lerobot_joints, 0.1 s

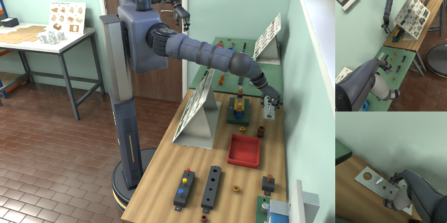R joints 81 53 -112 93 40 -61 101, 587 -355 869, 0 1 -100, 81 -59 0, 46, tips 15 17 125, 24 78 125, 6 78 126, -10 43 56, -22 42 50. L joints 103 90 -98 103 123 -76 -60, 419 399 1093, 0 0 -100, -33 94 0, 57, tips 15 -11 124, 24 -82 125, 6 -83 126, -10 -40 66, -21 -40 59. Torso joints 757. Base. Camera -314 -1292 1672, 28 78 -56, 93 -36 -4
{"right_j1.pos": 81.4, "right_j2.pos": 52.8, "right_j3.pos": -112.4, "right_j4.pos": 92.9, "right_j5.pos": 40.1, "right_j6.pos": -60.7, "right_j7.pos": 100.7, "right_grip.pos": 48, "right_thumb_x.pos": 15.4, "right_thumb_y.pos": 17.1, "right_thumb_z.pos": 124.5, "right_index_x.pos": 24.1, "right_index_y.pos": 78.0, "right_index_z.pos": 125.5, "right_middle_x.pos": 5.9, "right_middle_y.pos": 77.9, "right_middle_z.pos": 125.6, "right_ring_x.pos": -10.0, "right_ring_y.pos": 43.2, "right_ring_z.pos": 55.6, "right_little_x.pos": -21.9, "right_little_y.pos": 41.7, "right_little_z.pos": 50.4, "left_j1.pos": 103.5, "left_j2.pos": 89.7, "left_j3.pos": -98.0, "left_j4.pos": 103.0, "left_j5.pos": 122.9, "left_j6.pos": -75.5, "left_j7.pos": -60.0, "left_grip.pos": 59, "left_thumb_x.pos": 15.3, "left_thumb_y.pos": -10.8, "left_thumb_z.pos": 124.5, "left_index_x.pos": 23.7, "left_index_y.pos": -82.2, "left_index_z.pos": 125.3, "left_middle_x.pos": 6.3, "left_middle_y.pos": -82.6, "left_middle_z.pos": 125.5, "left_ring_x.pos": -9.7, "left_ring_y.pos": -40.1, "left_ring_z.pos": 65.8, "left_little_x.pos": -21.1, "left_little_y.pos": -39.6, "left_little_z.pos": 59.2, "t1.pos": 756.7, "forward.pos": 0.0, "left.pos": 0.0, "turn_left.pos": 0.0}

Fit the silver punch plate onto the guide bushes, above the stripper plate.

{"right_j1.pos": 84.0, "right_j2.pos": 60.2, "right_j3.pos": -113.1, "right_j4.pos": 99.4, "right_j5.pos": 39.4, "right_j6.pos": -56.3, "right_j7.pos": 92.1, "right_grip.pos": 33, "right_thumb_x.pos": 18.0, "right_thumb_y.pos": 51.1, "right_thumb_z.pos": 114.3, "right_index_x.pos": 22.6, "right_index_y.pos": 60.4, "right_index_z.pos": 122.2, "right_middle_x.pos": 5.4, "right_middle_y.pos": 59.4, "right_middle_z.pos": 120.0, "right_ring_x.pos": -10.1, "right_ring_y.pos": 43.5, "right_ring_z.pos": 55.5, "right_little_x.pos": -21.5, "right_little_y.pos": 41.7, "right_little_z.pos": 50.4, "left_j1.pos": 103.5, "left_j2.pos": 89.9, "left_j3.pos": -97.9, "left_j4.pos": 103.2, "left_j5.pos": 122.9, "left_j6.pos": -75.5, "left_j7.pos": -60.0, "left_grip.pos": 59, "left_thumb_x.pos": 15.3, "left_thumb_y.pos": -11.1, "left_thumb_z.pos": 124.5, "left_index_x.pos": 23.7, "left_index_y.pos": -82.4, "left_index_z.pos": 125.3, "left_middle_x.pos": 6.2, "left_middle_y.pos": -82.9, "left_middle_z.pos": 125.5, "left_ring_x.pos": -9.8, "left_ring_y.pos": -40.2, "left_ring_z.pos": 65.4, "left_little_x.pos": -20.9, "left_little_y.pos": -39.6, "left_little_z.pos": 59.3, "t1.pos": 756.9, "forward.pos": 0.0, "left.pos": 0.0, "turn_left.pos": 0.0}
